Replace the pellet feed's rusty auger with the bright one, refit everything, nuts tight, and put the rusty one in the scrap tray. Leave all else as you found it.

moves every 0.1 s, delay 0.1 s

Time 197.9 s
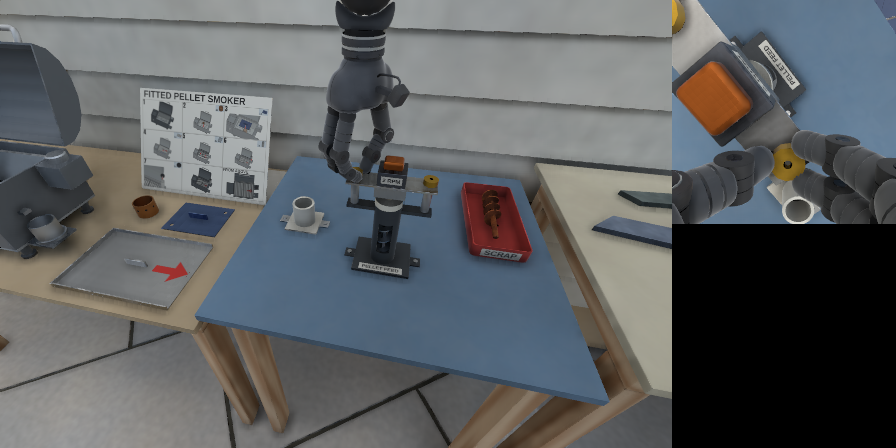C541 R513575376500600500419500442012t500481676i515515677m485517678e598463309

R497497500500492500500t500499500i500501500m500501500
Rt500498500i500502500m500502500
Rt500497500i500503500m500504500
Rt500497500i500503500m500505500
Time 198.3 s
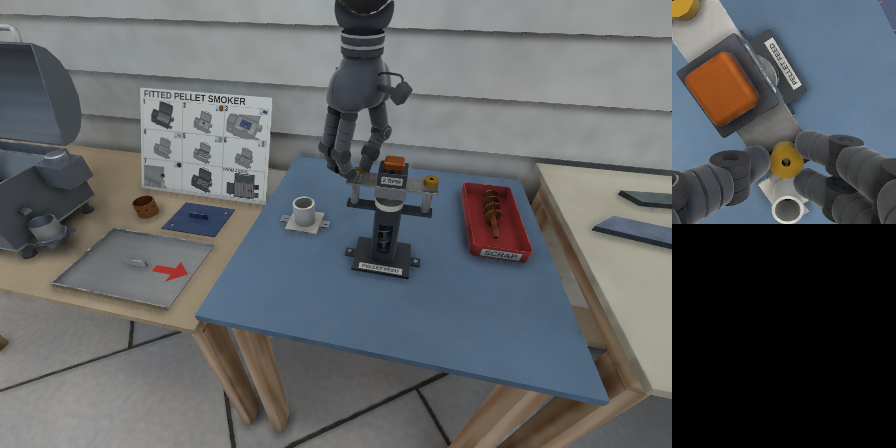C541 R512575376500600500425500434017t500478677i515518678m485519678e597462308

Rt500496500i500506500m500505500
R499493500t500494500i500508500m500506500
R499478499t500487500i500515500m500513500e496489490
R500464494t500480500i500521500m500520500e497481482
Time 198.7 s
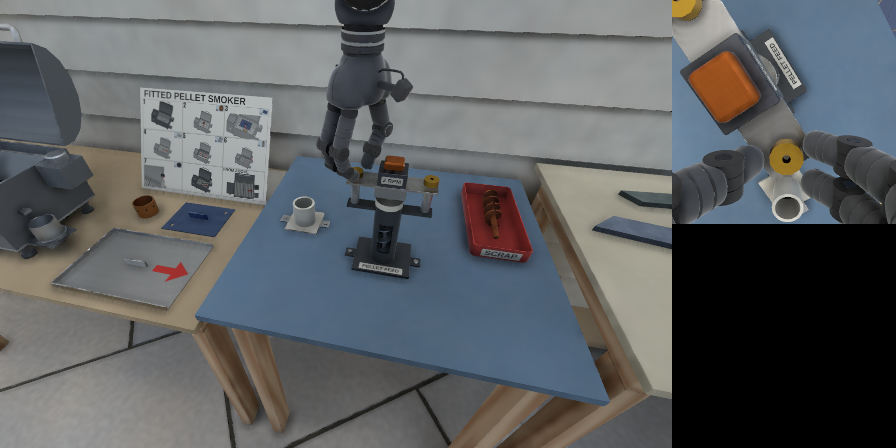C541 R512573376500600500425500434029t500473677i515524678m485525678e597461308

R504456482t500482500i500519500m500519500e503478474
R508457470t500489500
R512465458
R514474452
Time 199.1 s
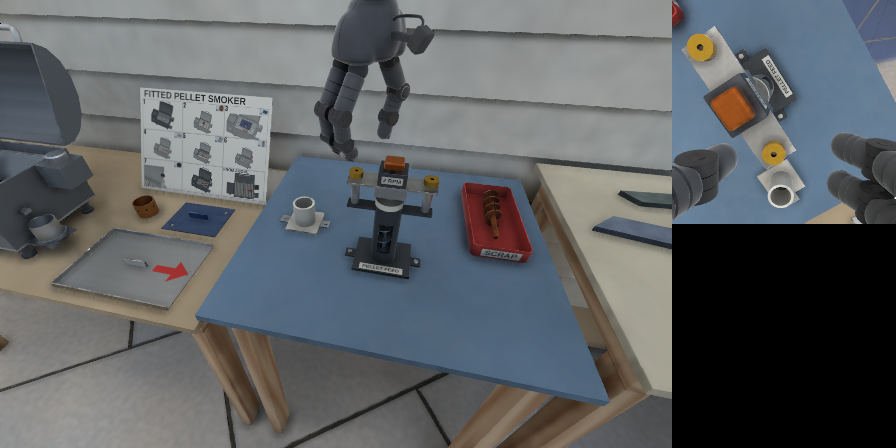C541 R515555367500600501425500434068t500454677i515544678m485544678e599452297

R514480452
R512485458e522492472
R508489468
R504493480
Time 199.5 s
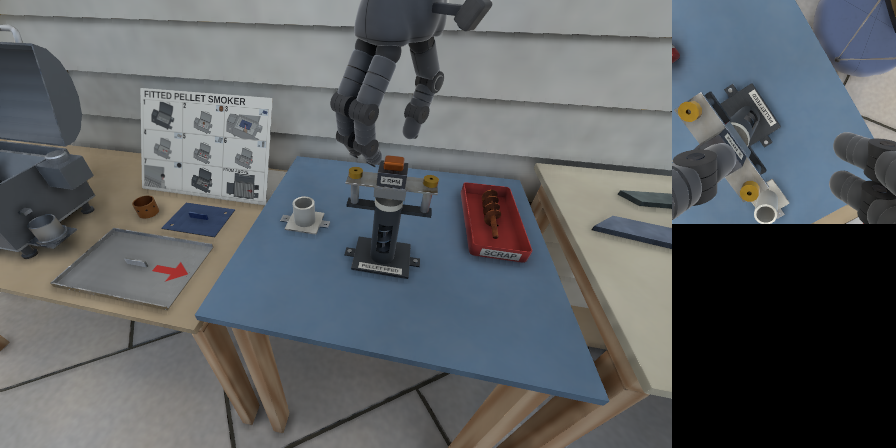C541 R521548349500600501425501434069t500453677i515545678m485545678e610448284

R501497491
hold
hold
hold
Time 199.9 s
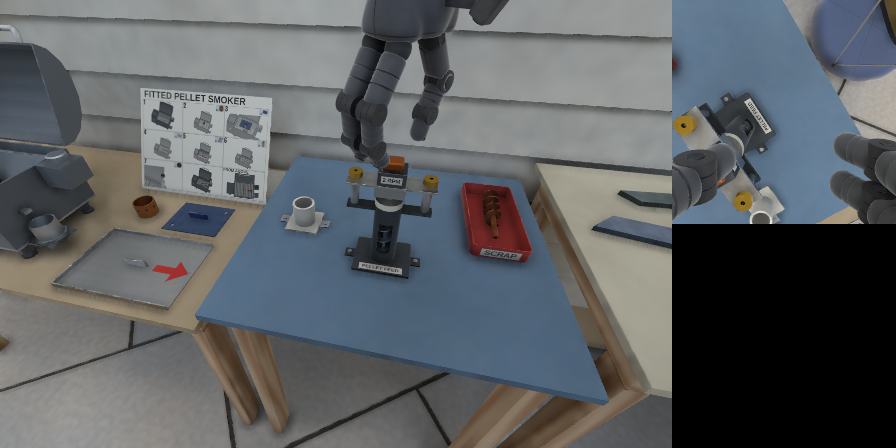C541 R522547346500600500425500434069t500453677i515545678m485545678e613447280

hold
hold
hold
hold
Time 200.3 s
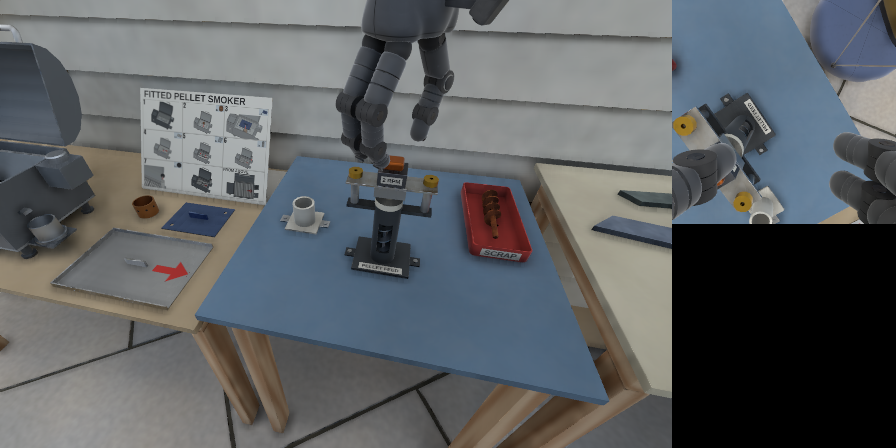C541 R522547346500600500425500434069t500453677i515545678m485545678e612447280

hold
hold
hold
hold
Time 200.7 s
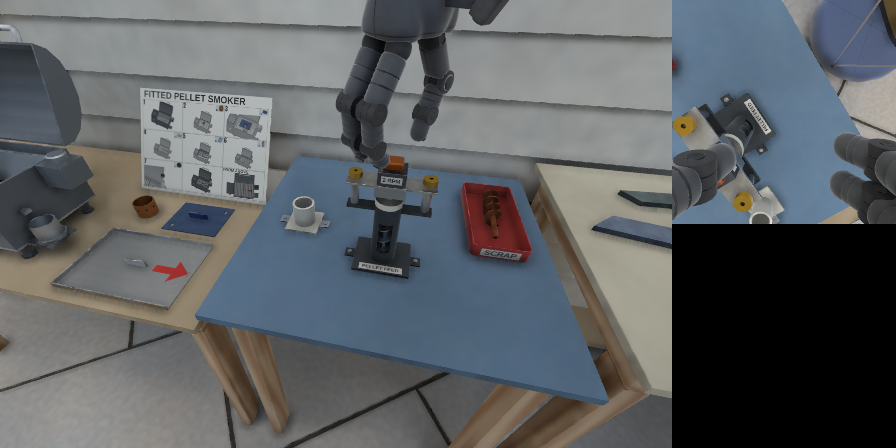C541 R522547346500600500425500434069t500453677i515545678m485545678e612447280

done
